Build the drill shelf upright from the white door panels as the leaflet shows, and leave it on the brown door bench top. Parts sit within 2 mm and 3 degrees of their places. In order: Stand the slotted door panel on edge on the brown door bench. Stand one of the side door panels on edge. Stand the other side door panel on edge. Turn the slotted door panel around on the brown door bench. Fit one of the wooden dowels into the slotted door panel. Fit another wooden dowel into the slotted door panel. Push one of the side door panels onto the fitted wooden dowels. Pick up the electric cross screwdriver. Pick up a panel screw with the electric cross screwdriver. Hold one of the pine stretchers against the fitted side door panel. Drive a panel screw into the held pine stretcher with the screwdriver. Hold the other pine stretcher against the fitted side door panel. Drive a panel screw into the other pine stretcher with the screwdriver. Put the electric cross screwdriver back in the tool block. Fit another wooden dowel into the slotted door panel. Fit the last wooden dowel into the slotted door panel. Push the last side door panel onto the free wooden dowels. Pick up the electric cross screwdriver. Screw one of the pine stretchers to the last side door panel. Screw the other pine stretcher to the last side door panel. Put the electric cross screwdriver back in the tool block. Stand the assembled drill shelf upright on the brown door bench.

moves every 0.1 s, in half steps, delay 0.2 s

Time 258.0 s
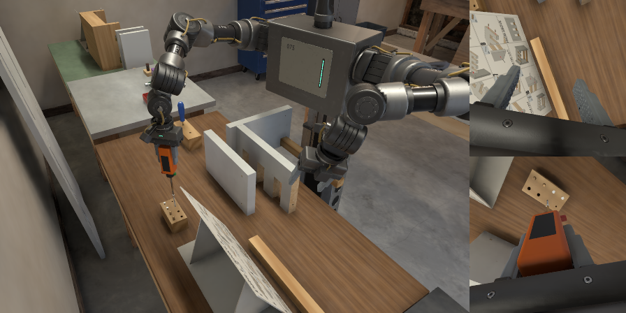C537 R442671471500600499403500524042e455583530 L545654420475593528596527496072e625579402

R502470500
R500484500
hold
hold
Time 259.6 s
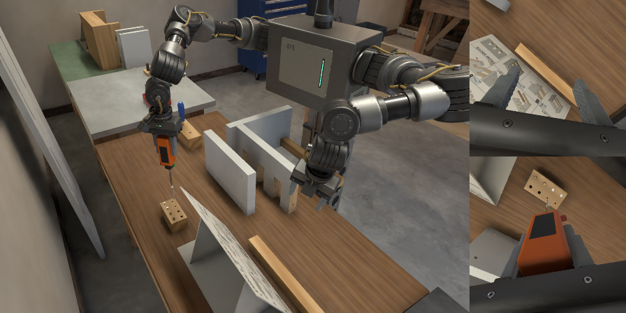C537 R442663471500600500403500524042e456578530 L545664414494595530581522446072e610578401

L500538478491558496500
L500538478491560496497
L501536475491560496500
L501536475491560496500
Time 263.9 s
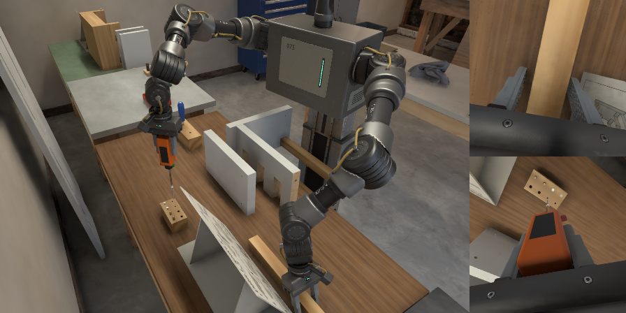C537 R442663471500600500403500524042e456577530 L549736378518594471415500447055e578626407

L500500502500500500460
L500500502500500500462
hold
hold
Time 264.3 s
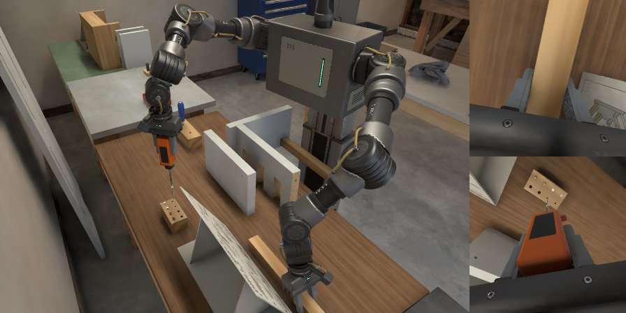C537 R442663471500600500403500524042e456577530 L549736378518594471415500447038e578626407

hold
L500494500
L500486500
L500470500
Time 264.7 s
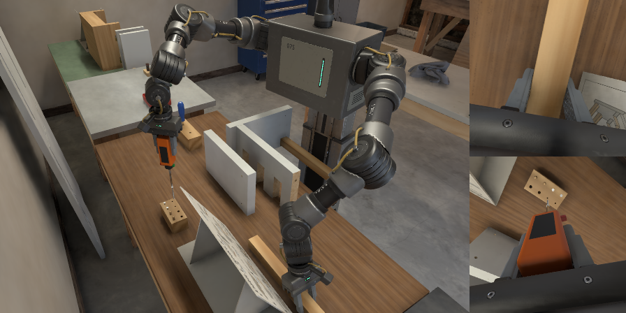C537 R442663471500600500403500524042e456577530 L549736378518594471415500447038e578626408

L500452502
L500434502
L500428502
L500438500
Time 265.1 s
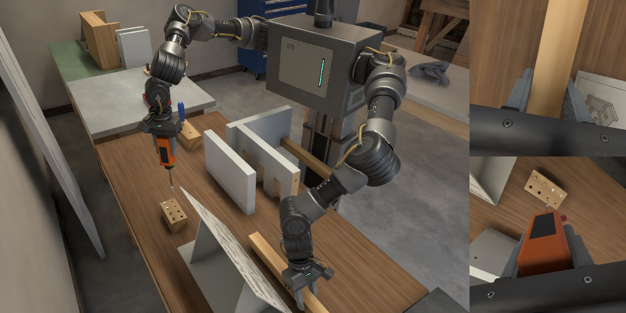C537 R442663471500600500403500524042e456577530 L549729378518594470415500447038e579622406

L502456500
L502478502
hold
L500498502
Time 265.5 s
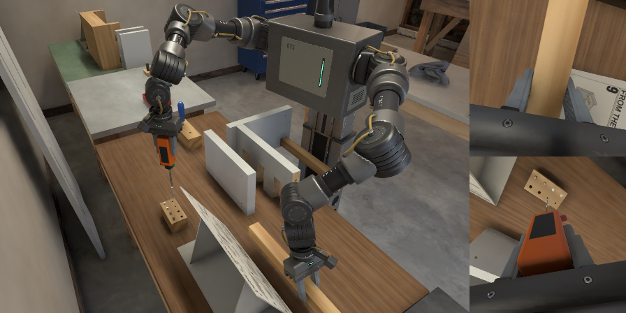C537 R442663471500600500403500524042e456577530 L549719378518594470415500447038e582614404

hold
hold
hold
hold
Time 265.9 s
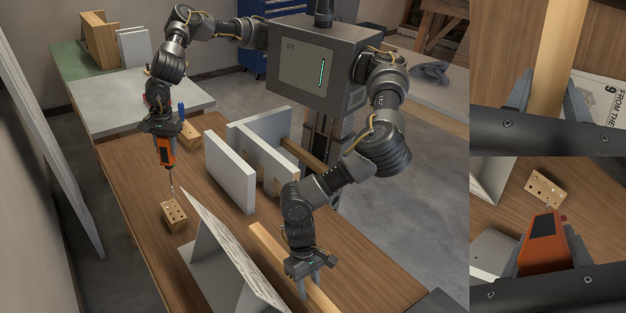C537 R442663471500600500403500524042e456577530 L549718378518594470415500447038e582613404

L500498502502500502500
hold
hold
R503492516495496497500 L496482511500494500500
R504488532490492492500 L494462520500488500500
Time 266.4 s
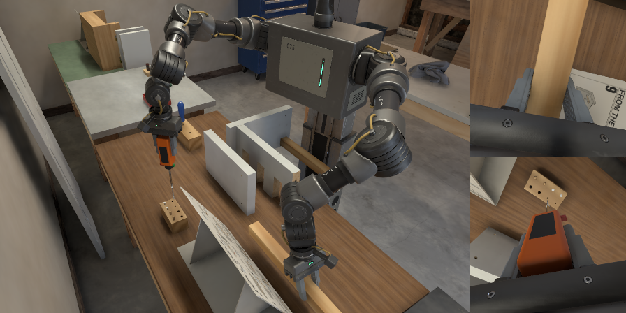C537 R442663471500600500403500524042e456577530 L549718378518594471415500447038e582613403

R503480558483488485500 L486434535502478502500
R504472585476484478500 L483410548502470502500
R508466606467478474500 L479390559502462500500
R511466620462474471500e428516703 L476376568500456500500e452388523
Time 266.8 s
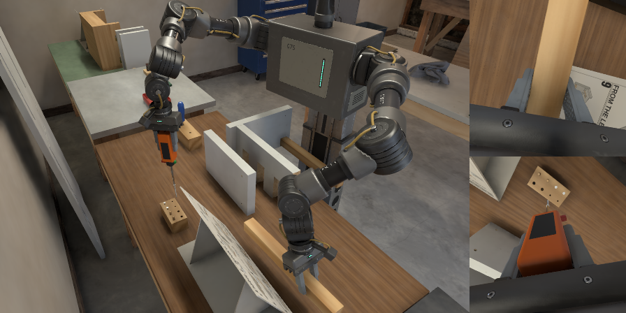C537 R442661476505600494402506519042e449575541 L548712381520594473420500440038e582610403

R512472626461474467500e450530707 L477372570500452500500e442360537
R512478630461472467500e471544701 L478368567502452500500e450358546
R512484630461472467500e489554689 L478370567502452500500e466382547
R514486630459472467500e507558676 L476370568502452500500e475392550
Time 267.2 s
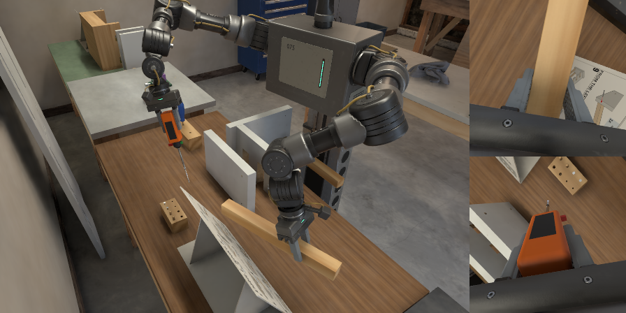C537 R444656498525593472404526499042e436578579 L543689394527594479440499420038e574590407

R514488630459472467500e519556655 L476380568502452500500e479402553
R512490630461472469500e529550633 L475390570502452502500e480408557
R510492630461474469500e533544610 L473412574502450502500e481430550
R510494626461474469500 L470434579502446502500e483456538
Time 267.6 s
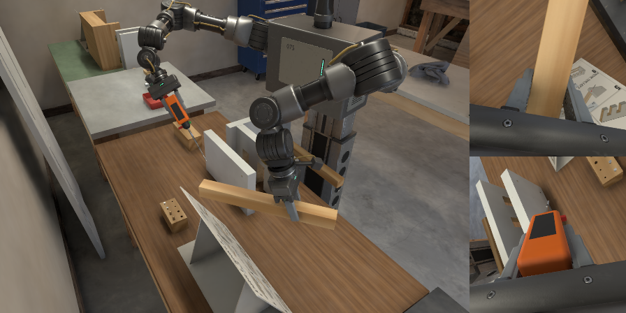C537 R447653524551574456414542472042e436589615 L539664407532594489470500405038e569568417

R508502606467478474500 L469464581502444500500e481478526
R505510582474482479500 L465484582500442502500e483494516
R504516552483488485500 L465496582500442502500e486508503
R504518530492494491500 L465498584502442502500e493518493
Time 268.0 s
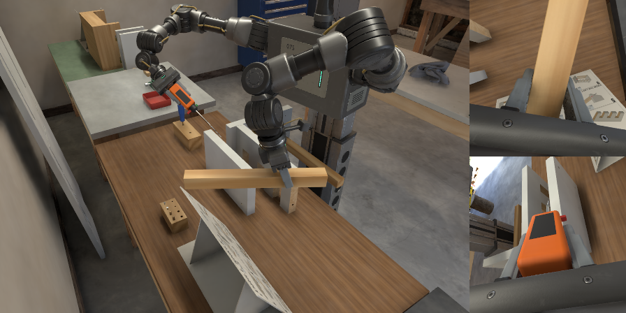C537 R449652549571550450430547447042e443597633 L533651423534594502507500400038e566558425

R503510514497496496500 L463498586502440502500e495514493
L465498584500440502500e499510494
L465498584500440502500e500516490
L463500584500442502500
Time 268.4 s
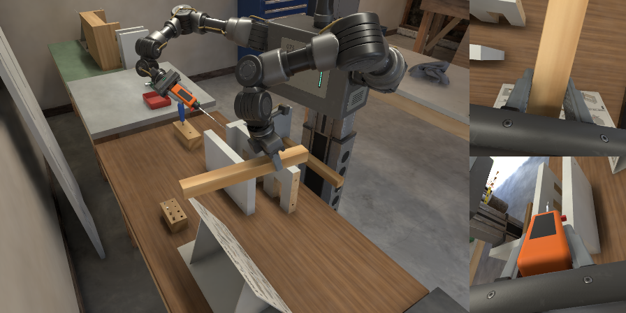C537 R450656556577541451436547439042e443598634 L526650440531594516547500412038e563560426

L461504585501440504500
L461512585500440502500
L463522582500440502500
L461532583500442502500
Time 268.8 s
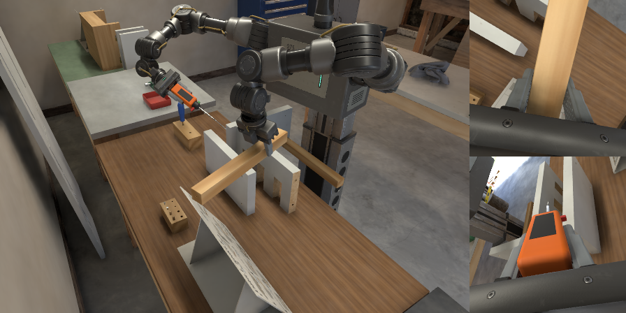C537 R450656557577541451437547439042e443598633 L519651457521594527579500438038e563565423

L460538581500442502500
L461544583500440500500
L461548583500440500500e458550516
L462546578500442502500
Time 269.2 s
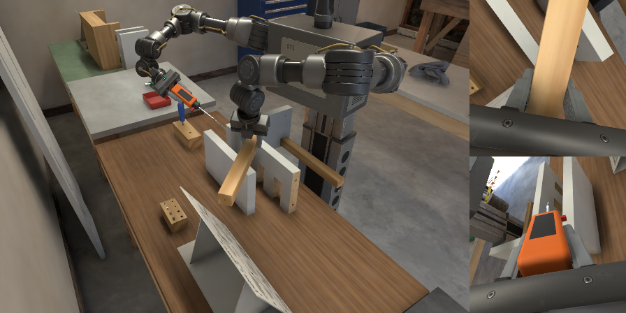C537 R450656557577541451436547439042e443598633 L511657474508594534597500476038e559576421

L465542574498446502500
L471536562498454500500
L476528547500464500500
L486518531500476500500
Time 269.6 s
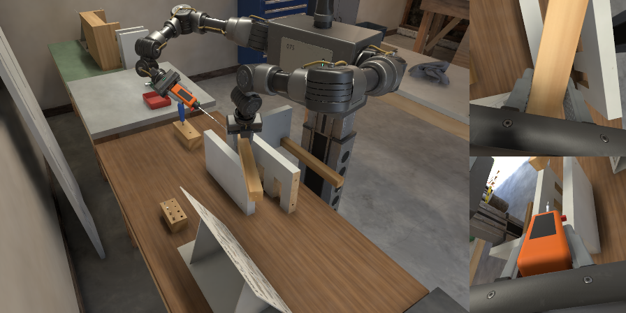C537 R449656557577541451437547439042e443598633 L503666490494594534599500516038e551586424

R502498500 L495508515498488500500
hold
hold
hold
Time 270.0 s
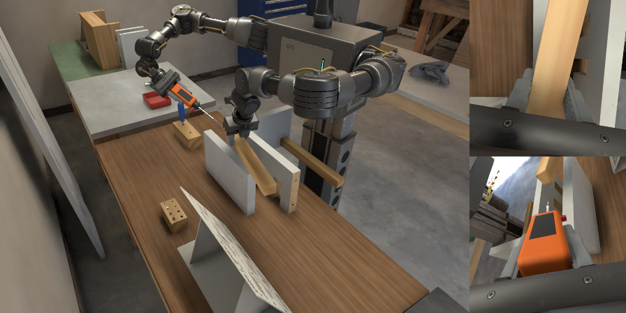C537 R449656557577541451437547439042e443598633 L500671497488594533594500535038e546591428

hold
L502498500498500498500
L502498498
hold
hold
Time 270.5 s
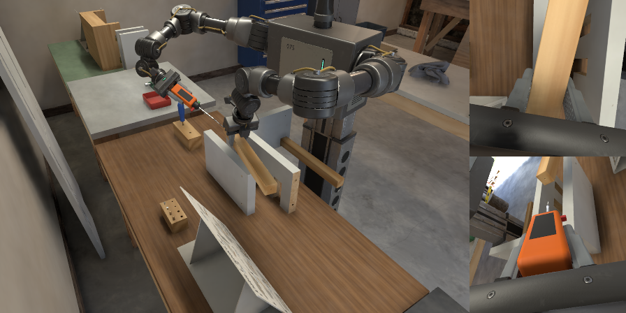C537 R450656557577541451437547439042e443598633 L500671497488594532594500535038e546591428

hold
B498500500
B492500502
B484500504
B475500507
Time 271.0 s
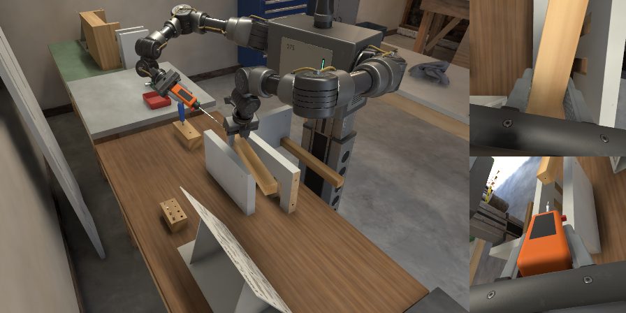C537 R450656557577541451437547439042e443598634 L500671497488594532594500535038e546591428

L507496505496500501500 B466500509
L507496503 B458500510
B452499512
B447499514
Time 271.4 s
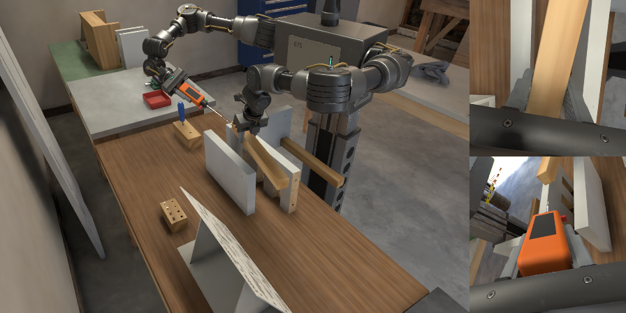C537 R459656562578541453438547438042e449598638 L510671504488594532593500537038e556591435

B441499514
B437499514
B433499517
B431499517
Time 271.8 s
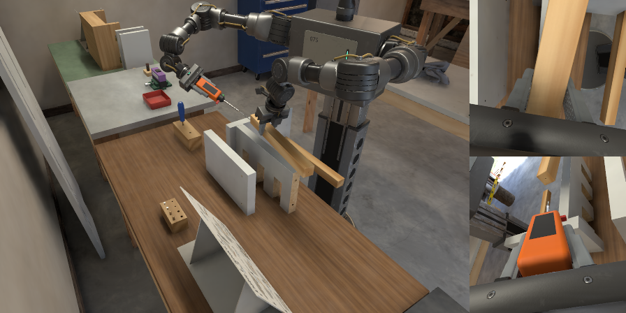C537 R476656574580541456441547435042e463598648 L530671518486594531591500541038e577590450

B432499516
B431499517
B432499517
B437499516
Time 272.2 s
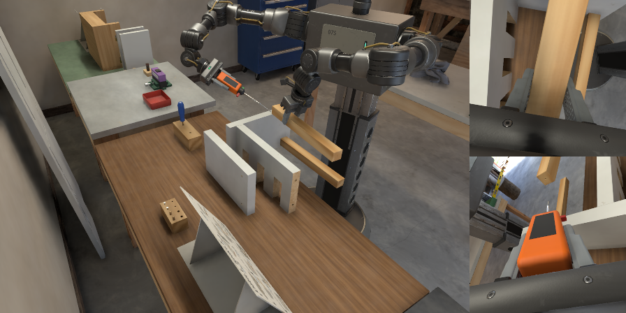C537 R495656588582541460444547432042e480598663 L551671534485594530589500545038e604590471

B440499514
B443499514
B450499512
B455499510
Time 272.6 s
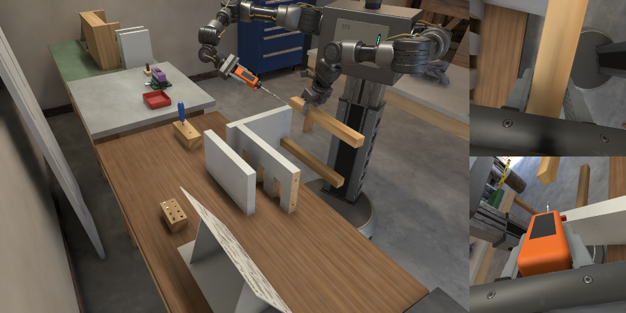C537 R516656605584541465447547429042e495598677 L575671554483594529587500550038e629590492

B464500508
B472500506
B480500505
B488500504
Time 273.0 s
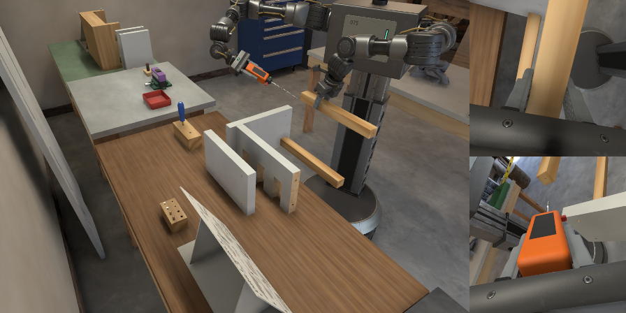C537 R528655616585541467449547428042e505598688 L589671567482594528585500553038e645590507

hold
hold
hold
hold
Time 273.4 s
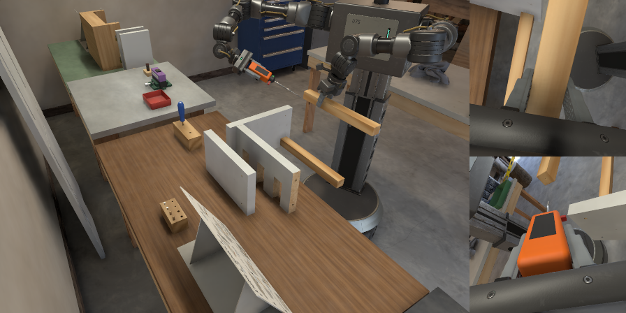C537 R530656618585541468450547427042e508598691 L592671570482594528585500553038e650590512

hold
hold
hold
hold
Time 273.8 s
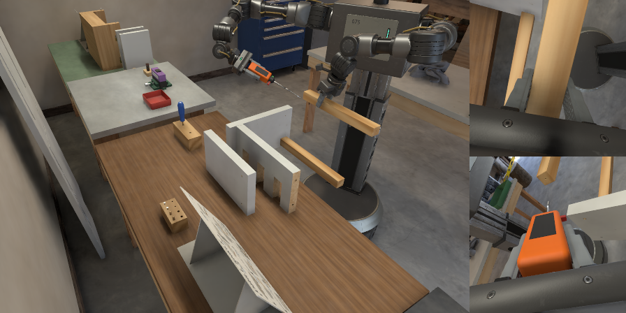C537 R530656618586541468450547427042e508598691 L591671570482594529585500553038e650590511

R499506504503504493500 L492528501
R496514513506510489500 L484552503
R492528524510516480500 L487544505
R489540530515522471500
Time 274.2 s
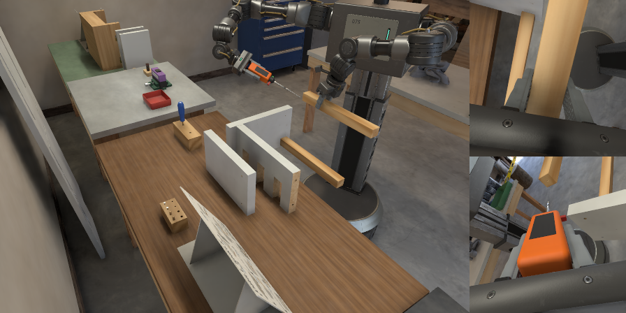C537 R530657618586539467450549429042e508598691 L591674570482594529585500553038e649592512

R489550537519528462500
R487554541523532459500
R487550539521530461500
R486544535518528466500
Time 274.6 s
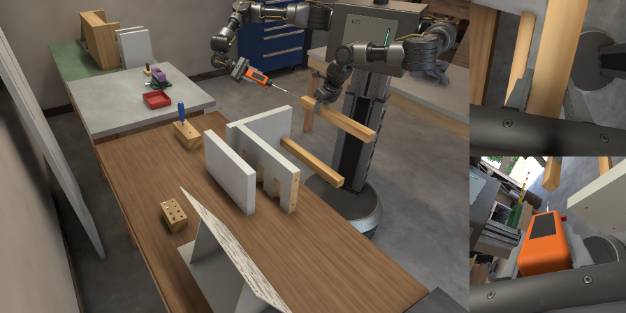C537 R528665624587524456452567443042e509605696 L589678570482594529585500553038e647596512

R488536531517524470500
R489526527514520475500
R492514520510516480500
R493510518509514484500
